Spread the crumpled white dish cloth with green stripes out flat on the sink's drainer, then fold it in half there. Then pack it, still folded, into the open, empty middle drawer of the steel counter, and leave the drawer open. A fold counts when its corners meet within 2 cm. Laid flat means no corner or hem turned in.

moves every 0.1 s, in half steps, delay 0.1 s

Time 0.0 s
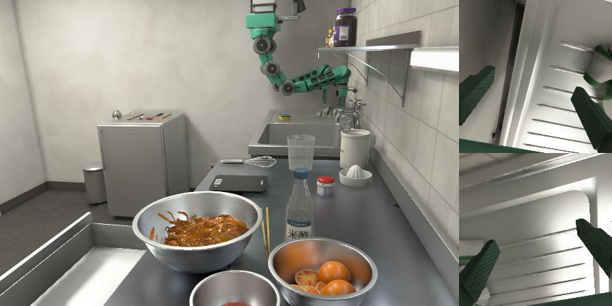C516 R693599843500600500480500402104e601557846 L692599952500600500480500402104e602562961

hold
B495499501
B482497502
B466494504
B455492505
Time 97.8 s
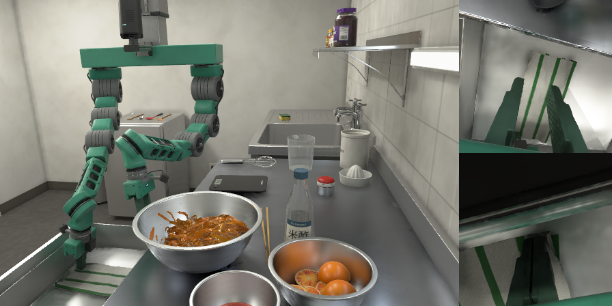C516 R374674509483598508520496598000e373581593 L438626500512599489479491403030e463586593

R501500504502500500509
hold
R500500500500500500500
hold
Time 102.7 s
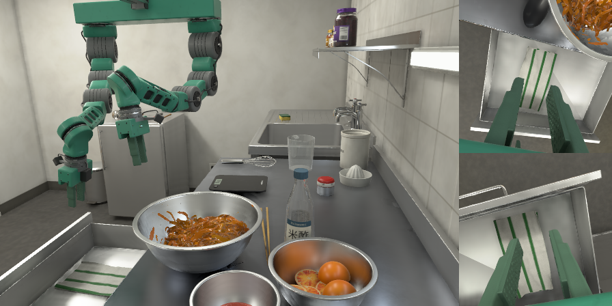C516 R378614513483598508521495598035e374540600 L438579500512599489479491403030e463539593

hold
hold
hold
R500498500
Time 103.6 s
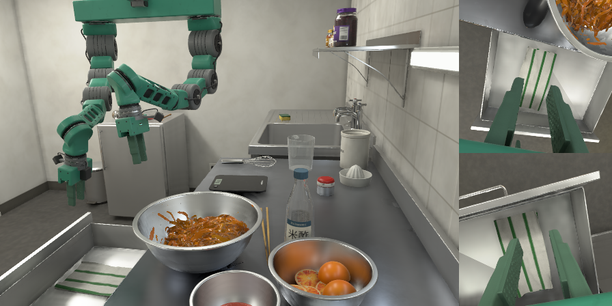C516 R378614513483598508520495598035e374539600 L438578500512599489479491403030e463538593

done
